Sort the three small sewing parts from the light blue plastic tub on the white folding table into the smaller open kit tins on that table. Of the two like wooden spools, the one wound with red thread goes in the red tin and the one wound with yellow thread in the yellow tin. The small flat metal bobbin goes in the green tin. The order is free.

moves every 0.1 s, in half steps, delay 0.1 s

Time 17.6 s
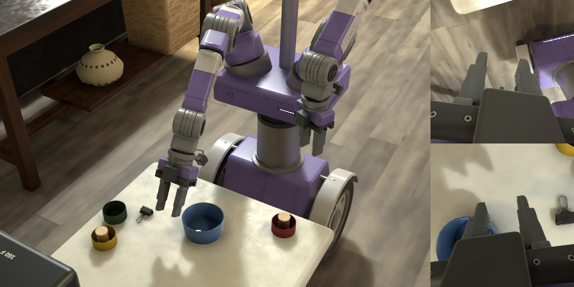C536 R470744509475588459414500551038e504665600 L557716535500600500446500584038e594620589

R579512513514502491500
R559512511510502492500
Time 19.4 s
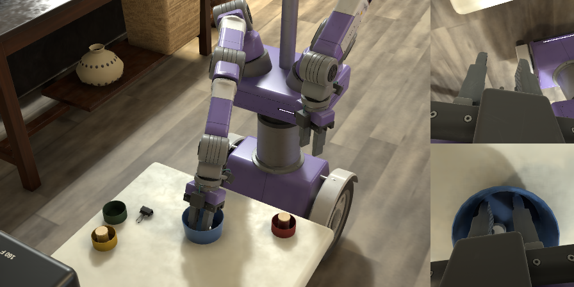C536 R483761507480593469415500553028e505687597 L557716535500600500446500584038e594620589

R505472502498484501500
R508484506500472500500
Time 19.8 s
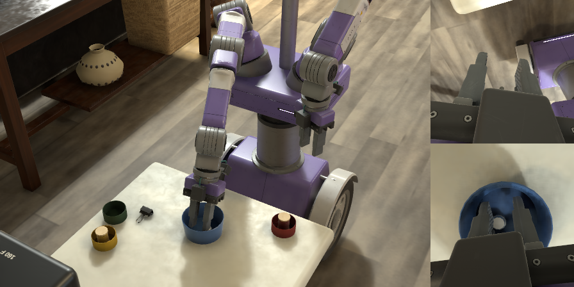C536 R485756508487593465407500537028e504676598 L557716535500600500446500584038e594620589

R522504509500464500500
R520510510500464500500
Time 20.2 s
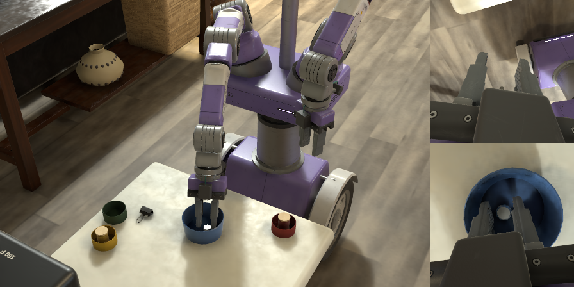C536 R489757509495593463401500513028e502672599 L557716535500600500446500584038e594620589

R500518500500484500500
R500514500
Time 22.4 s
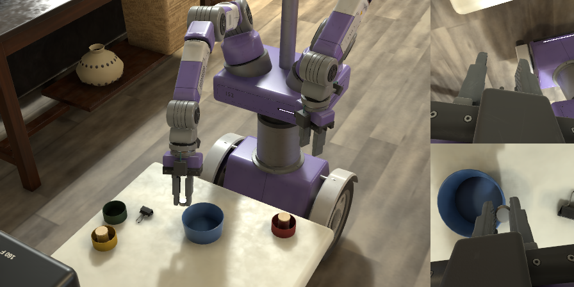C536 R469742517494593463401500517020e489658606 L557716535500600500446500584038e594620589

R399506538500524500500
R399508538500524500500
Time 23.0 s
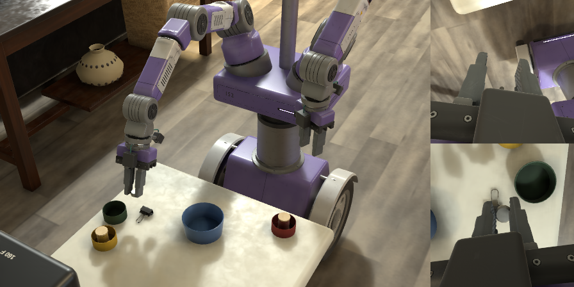C536 R436745529484593466409500541020e476661611 L557716535500600500446500584038e594620589

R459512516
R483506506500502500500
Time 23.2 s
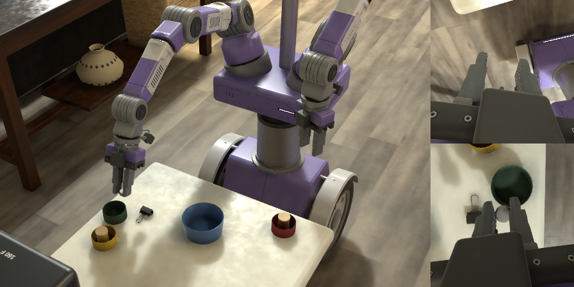C536 R431747531484593466410500544020e474662611 L557716535500600500446500584038e594620589

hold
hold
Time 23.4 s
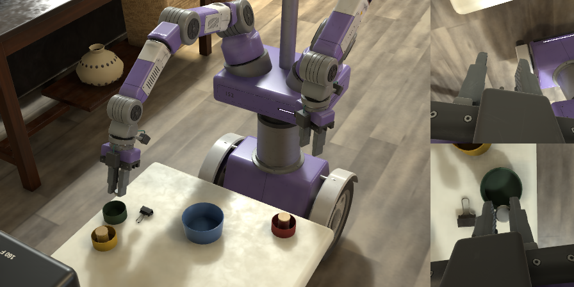C536 R429747532483593466411500545020e473663611 L557716535500600500446500584038e594620589

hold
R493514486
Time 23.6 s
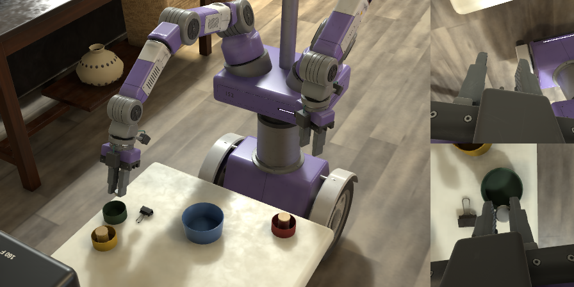C536 R429747532483593467411500545020e473663611 L557716535500600500446500584038e594620589

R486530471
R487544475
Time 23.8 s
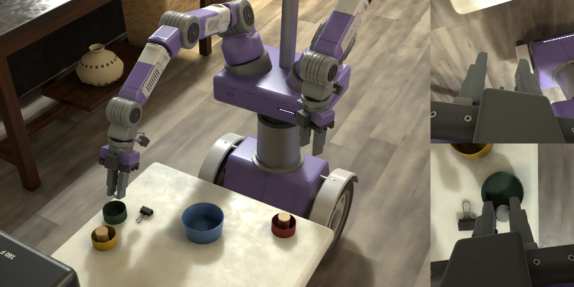C536 R427750529484593467411500545020e472671609 L557716535500600500446500584038e594620589

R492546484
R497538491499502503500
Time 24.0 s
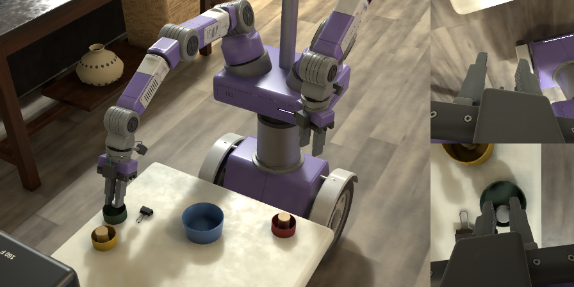C536 R427754527484593467411500545020e472674609 L557716535500600500446500584038e594620589

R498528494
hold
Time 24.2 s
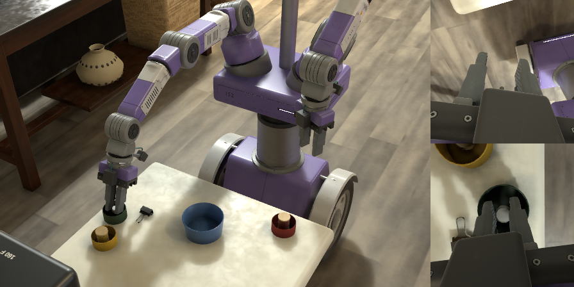C536 R426758527483593467411500546020e472680608 L557716535500600500446500584038e594620589

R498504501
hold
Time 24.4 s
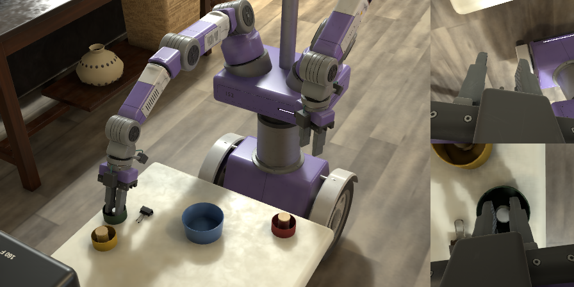C536 R426759526482593467411499546020e472681608 L557716535500600500446500584038e594620589

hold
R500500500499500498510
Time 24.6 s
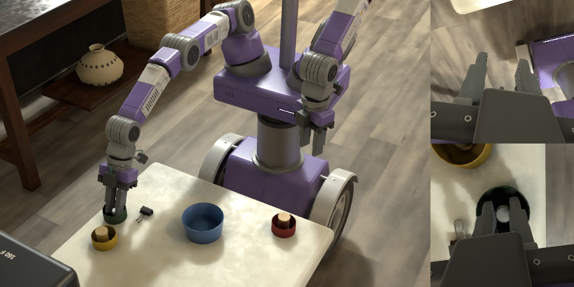C536 R426759526482593467411499546020e472681608 L557716535500600500446500584038e594620589

R500500500500500500505
R500500500
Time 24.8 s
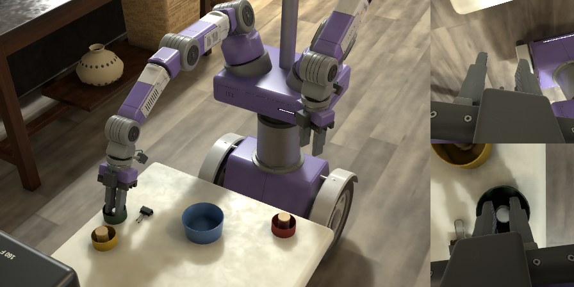C536 R426759526483593466411500546020e472681608 L557716535500600500446500584038e594620589

hold
R500496500
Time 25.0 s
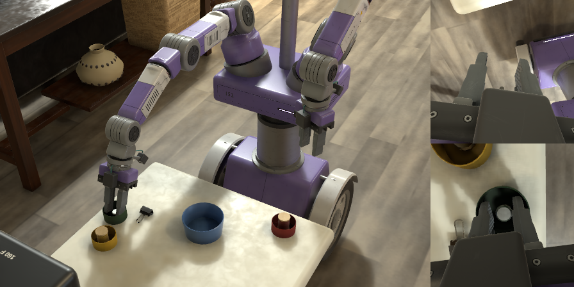C536 R426759526482593467411499546026e472681608 L557716535500600500446500584038e594620589

R501476504
R503452508
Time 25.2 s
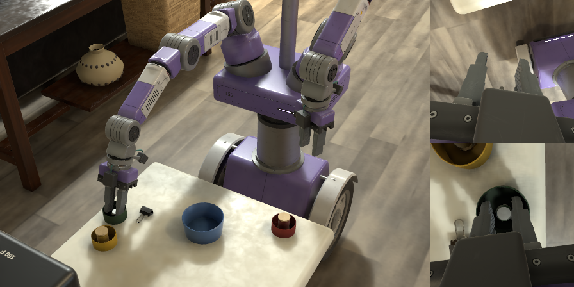C536 R426759527482593467411500546025e472681608 L557716535500600500446500584038e594620589

R506436511499500498500
R506438511
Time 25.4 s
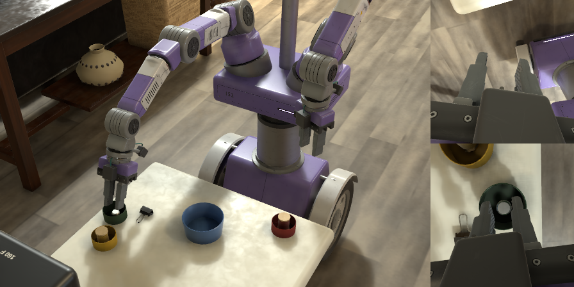C536 R427750528483593466411500546025e472672609 L557716535500600500446500584038e594620589

R505462507
R501488504
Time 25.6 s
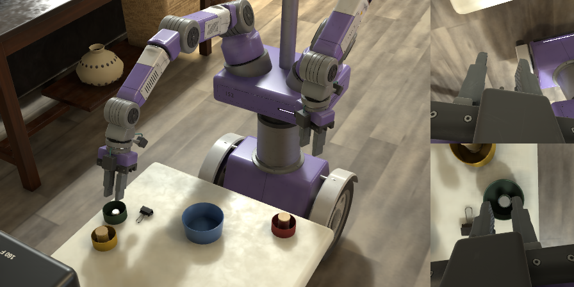C536 R427746529483593466411500546025e473667610 L557716535500600500446500584038e594620589

R500500500
hold
R501496502500500500540 L500500500500500500540
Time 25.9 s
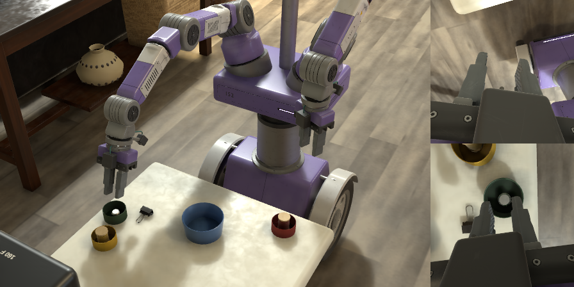C536 R427745529483593466411500546025e473667610 L557716535500600500446500584038e594620589

R507478513500500500540 L500500500500500500540
R515454524500500500540 L500500500500500500540
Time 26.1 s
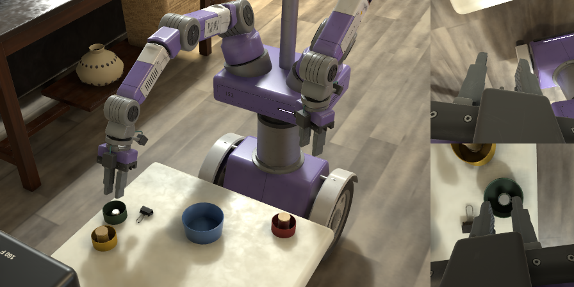C536 R427745529483593466411500546025e473667610 L557716535500600500446500584038e594620589

R519436531500500500540 L500500500500500500540
R519428531500500500540 L500500500500500500540
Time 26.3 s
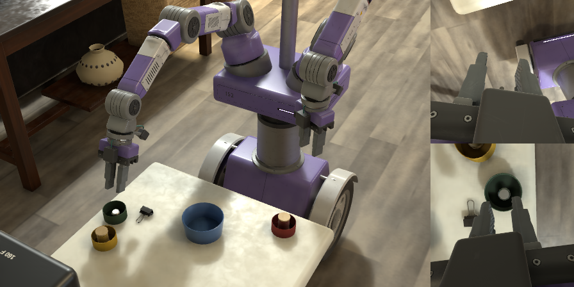C536 R429739532483593466411500546031e474655614 L557716535500600500446500584045e594620589

R513436525500500500540 L500500500500500500540
R508450518500500500540 L500500500500500500527
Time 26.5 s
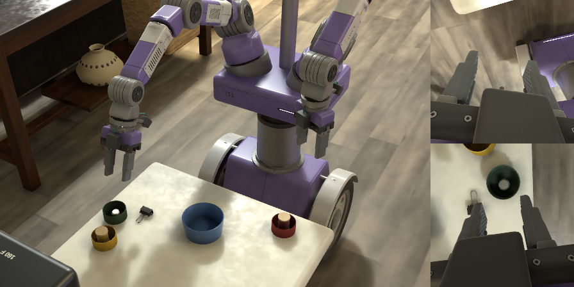C536 R431732535483592466411500546052e475651616 L557716535500600500446500584067e594620589

R505472509502500499527 L500500500
hold
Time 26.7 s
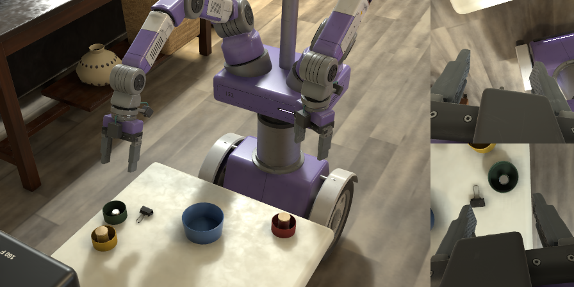C536 R432727537483592466411500546081e476646618 L557716535500600500446500584078e594620589

hold
hold
